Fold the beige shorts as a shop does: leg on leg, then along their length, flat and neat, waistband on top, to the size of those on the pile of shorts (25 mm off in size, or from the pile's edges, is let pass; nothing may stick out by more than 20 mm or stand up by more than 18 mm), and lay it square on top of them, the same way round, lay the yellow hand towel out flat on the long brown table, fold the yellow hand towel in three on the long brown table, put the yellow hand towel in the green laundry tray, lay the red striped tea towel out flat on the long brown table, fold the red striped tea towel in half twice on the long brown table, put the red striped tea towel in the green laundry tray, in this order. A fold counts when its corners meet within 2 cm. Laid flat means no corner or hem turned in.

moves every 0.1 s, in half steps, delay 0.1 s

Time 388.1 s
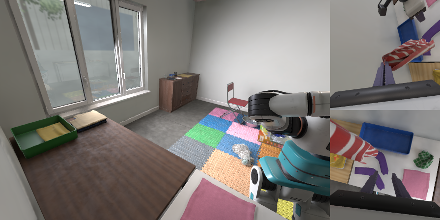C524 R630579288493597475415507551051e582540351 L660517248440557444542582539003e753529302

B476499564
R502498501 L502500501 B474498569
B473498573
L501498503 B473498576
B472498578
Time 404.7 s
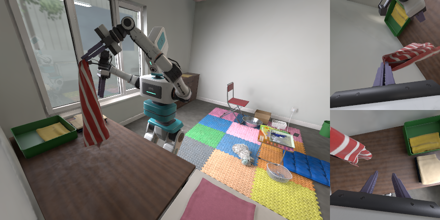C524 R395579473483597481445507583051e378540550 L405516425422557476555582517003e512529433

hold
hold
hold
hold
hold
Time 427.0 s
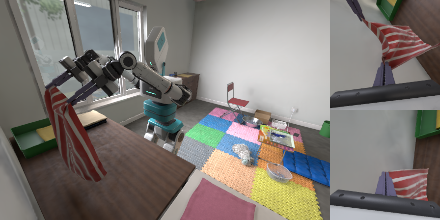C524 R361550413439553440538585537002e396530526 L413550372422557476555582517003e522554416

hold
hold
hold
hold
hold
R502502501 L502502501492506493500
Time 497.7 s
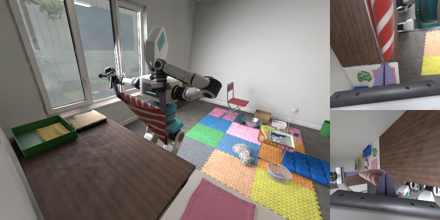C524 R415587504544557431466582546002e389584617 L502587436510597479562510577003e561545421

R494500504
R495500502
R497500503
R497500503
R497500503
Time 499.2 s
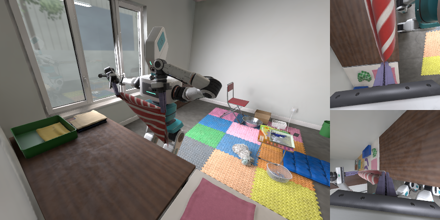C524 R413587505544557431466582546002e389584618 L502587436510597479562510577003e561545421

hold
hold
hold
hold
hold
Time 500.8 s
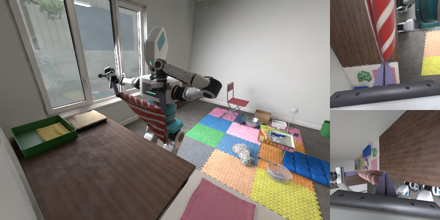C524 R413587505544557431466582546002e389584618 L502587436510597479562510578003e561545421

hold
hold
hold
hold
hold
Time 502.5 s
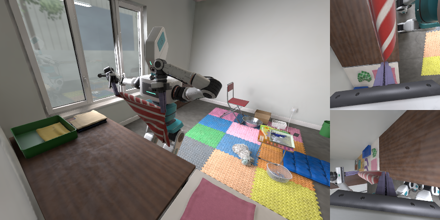C524 R412587506544557431466582546002e390585618 L502587436510597479562510577003e561545421

hold
hold
L503500499
hold
hold
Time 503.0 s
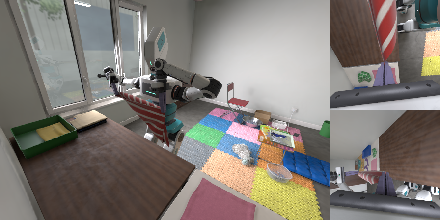C524 R411587506544557431466582546002e390585618 L502587436509597480562510577003e561545421

hold
hold
hold
hold
hold
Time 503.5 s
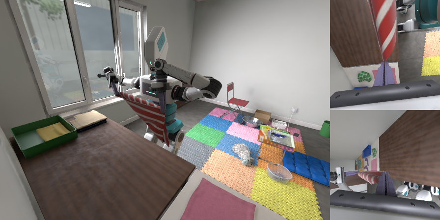C524 R411587506544557431466582546002e390585618 L502587436509597480562510577003e561545421

hold
R497480492499502504507 L495500496501498503507e511496504
R494462483498502510500 L487502491503498508500e517498506
R495454481498502512500 L484504487506498511500e519504505
R495454479498502512500 L483504489506498513500e518508503
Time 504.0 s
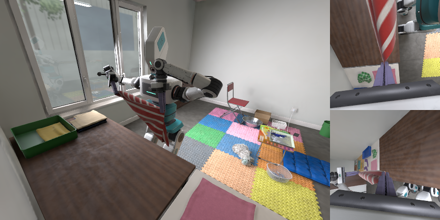C524 R411583505541558430464581546002e388582616 L501588436507598481561511578002e563544422

R495456479498504512500 L482502491506498513500e516508502
R495456479496504511500 L482502491506498513500
R495456479496502511500 L482502491506496511500
R495456479498502512500 L480502490506496511500
R495456481498502512500 L481504488506498513500
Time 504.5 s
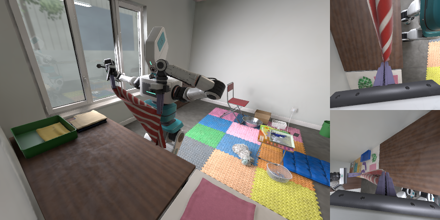C524 R409571499533561428456578545002e383572610 L496588433496599487558513580002e567547422

R495456481498502512500 L483504489506498513500
R495456479498502512500 L484502492506498513500
R495456479495504513500 L482504491506498513500
R493458474494504515500 L475510488508496514500
R491460467496504516500 L470518484509496516500
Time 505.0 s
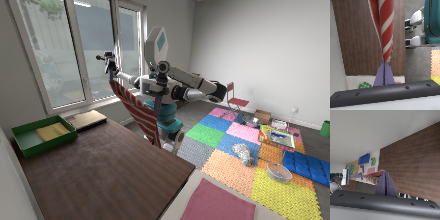C524 R408558493522562425447572545002e379559602 L490590430483598494554515583002e570552422

R488462463498504516500e501448470 L468524483508496518500
R490460464495504518500 L469524481508496518500
R490458466495504519500 L468522483510496519500
R490460466495504518500 L468522483510496519500
R490460464495504518500 L469522481508496518500
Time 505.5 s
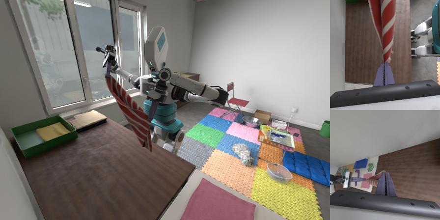C524 R405548484510563423438565545002e380548595 L482595426469595501549515586002e573557421

R490462464495504519500 L468524483508496518500
R493466463495504519500 L466526487510496519500
R494472459495504518500 L462526487510496519500
R496476460497504518500e515462473 L462528487508496518500
R496478460497504518500e516462474 L462528487508496518500
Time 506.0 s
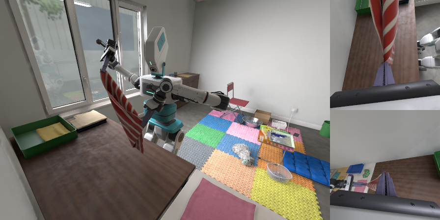C524 R403538473497561421430555545002e381537586 L472602422454588508543515589002e576564421

R496476460495504518500 L462528487510494519500
R496476460495504518500 L462528487511494517500
R496478460495504518500 L462528487508496518500
R497478458495504518500 L461528489508496518500
R501480460495504519500 L461526491508496518500
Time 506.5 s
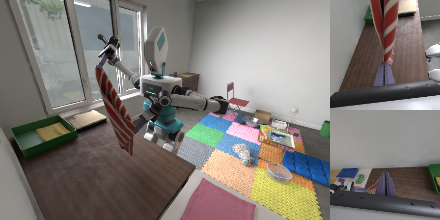C524 R402532462484557419423544546002e386528578 L462610418439578513537514592002e576569421

R503484460495504519500 L459524495510496519500
R504486461495504518500 L461524496510496519500
R504486461495504518500 L461524496508496518500
R505488459495504518500e523474473 L461524496508496518500
R505488459495502518500 L460524497510496519500
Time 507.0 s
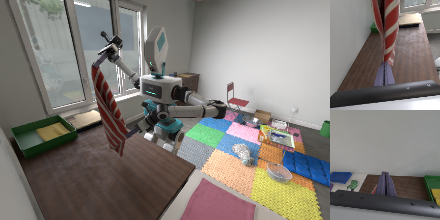C524 R403527451472550418418532548002e390521569 L451618416427566517532511594002e574574419

R506486462497502518500 L460524497510496519500
R506488462497504518500 L458522497509494516500
R512490458494506521500 L456522502510494519500
R517492455493504523500 L454522508512494524500
R519494456495504524500 L453520510512494524500
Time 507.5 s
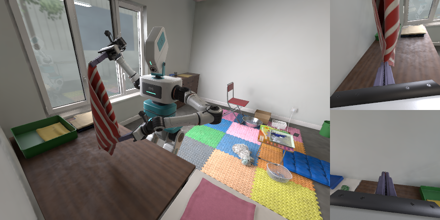C524 R405524439460541418415518550002e398515559 L439624416416550519526507596002e569581417

R519494456495506524500 L451520509512494524500
R519492456495506524500 L451522511512496524500
R520492459496504522500 L456520509511494521500
R514496475497502514500e527490480 L473512504508496514500
L490504503502498505500
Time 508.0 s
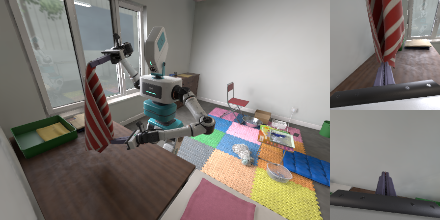C524 R410522427449528419416502554002e408510547 L426630419406528520521501598002e562598418

hold
R499500502
hold
hold
hold
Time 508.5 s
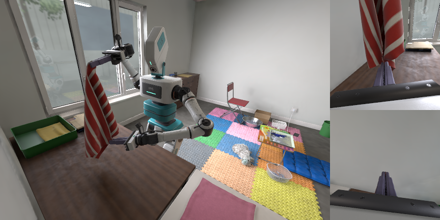C524 R411522426448526418416500554002e409510547 L425630419405526519520500598002e561600418

R498502499
hold
hold
hold
hold
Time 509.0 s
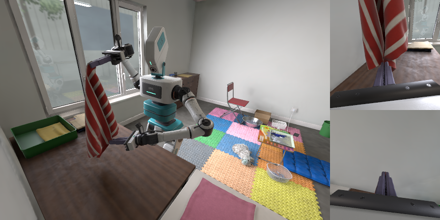C524 R410523426448526418416500554002e409510547 L425630419405526519520500598002e562600418

hold
hold
L500500500500500500490
hold
hold
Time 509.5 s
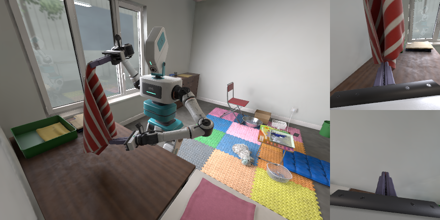C524 R410523426448526418416500554002e409510547 L425630419405526519520500598002e562600418

L500500500500500500511
hold
hold
hold
hold
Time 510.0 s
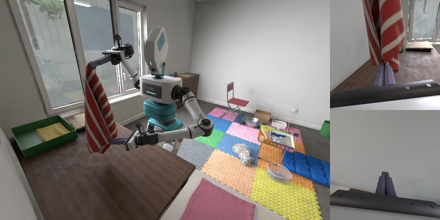C524 R410523426448526418416500554002e409510547 L425630419405526519520500598013e561600418

hold
L500500500500500500514
hold
L500500500500500500513
hold
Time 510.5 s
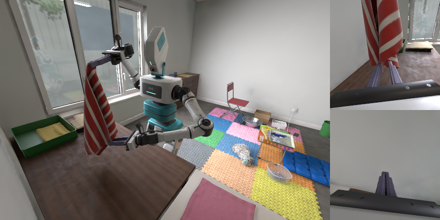C524 R410523426448526418416500554002e409510547 L425630419405526519520500598027e561600418

hold
L504500500
L509502499
L511504498
L512504496
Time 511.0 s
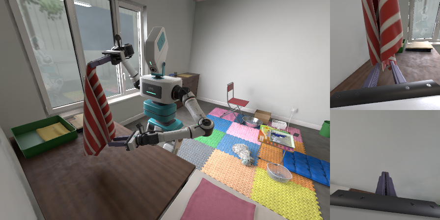C524 R410523426448526418416500554002e409510547 L426631419405526519520500598040e562600419

L512502496
L510502497
L504502500
hold
hold
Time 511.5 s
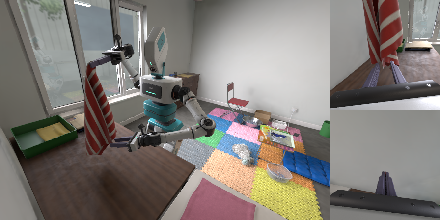C524 R410523426448526418416500554002e409510547 L428631418405526519520500598040e565601420

hold
hold
hold
hold
hold
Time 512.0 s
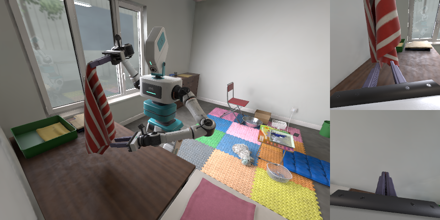C524 R410523426448526418416500554002e409510547 L428631418405526519520500598040e565601420

hold
hold
hold
hold
hold
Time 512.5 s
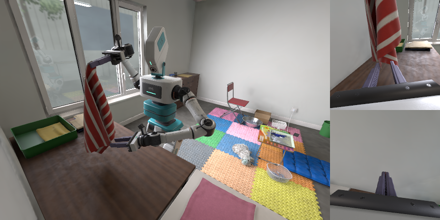C524 R410523426448526418416500554002e409510547 L428631419405526519520500598040e565601420

hold
hold
hold
hold
hold
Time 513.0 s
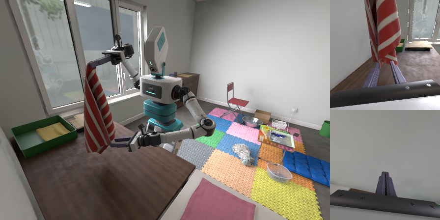C524 R410523426448526418416500554002e409510547 L428631419405526519520500598040e565601420

hold
hold
hold
hold
hold
